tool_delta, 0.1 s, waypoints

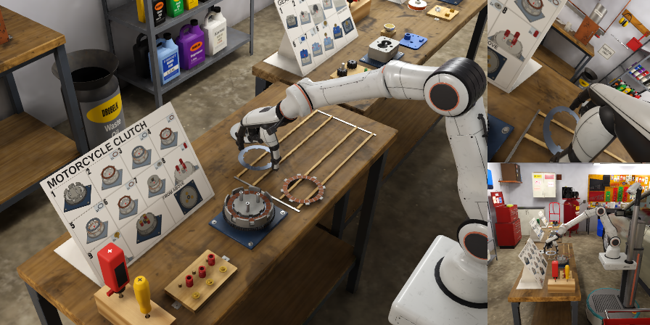R 45 1059 1286, -1 100 0, -75 -1 67, 79, tips 21 -3 176, 21 132 178, 9 63 89, -15 60 80, -31 60 72. Base. Camera 1108, 0 65 76, 100 0 0

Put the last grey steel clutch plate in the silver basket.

R503498479500500500486t500508501i500492501m500500500r500500500l501500500 B500500500
